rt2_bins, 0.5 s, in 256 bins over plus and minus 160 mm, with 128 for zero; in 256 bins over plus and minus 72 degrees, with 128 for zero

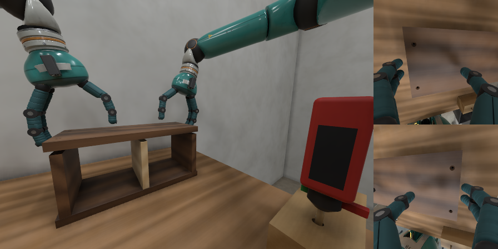R 530 -251 177, 2 32 -95, -2 -95 -32, 87, tips 0 -49 146, 12 55 147, -12 56 147. L 535 -19 175, 2 -26 -97, -4 -97 26, 108, tips 0 56 146, 12 -69 147, -12 -69 147. Base. Camera 175 -52 216, 82 -56 -14, -57 -83 0

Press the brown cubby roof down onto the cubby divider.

0 127 102 123 137 128 128 92 128 133 128 128 128 128 128 128 128 130 161 124 113 129 128 47 128 126 128 128 128 128 128 127 128 128 128 128
